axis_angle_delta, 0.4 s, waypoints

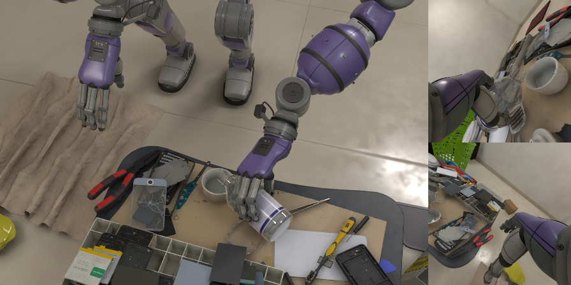R 554 -60 421, 0 0 -100, 100 0 0, 96, tips 15 -12 123, 21 106 124, 4 106 125, -13 107 122. L 642 258 311, 50 20 -84, -79 50 -35, 58, tips 16 -11 124, 20 -83 125, 3 -85 125, -13 -83 121. Camera 1307 321 1268, -64 -14 -76, -25 97 2

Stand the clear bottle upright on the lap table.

right position: 0.0 0.0 0.0
left position: 0.0 -0.1 0.3; rotation: 0.92 -0.40 -0.03 1.7; gripper: 4.3; thumb: 0.1 -3.9 -1.0; index: 0.0 2.4 -0.4; middle: 0.1 1.4 -0.3; ring: 0.1 0.4 -0.1
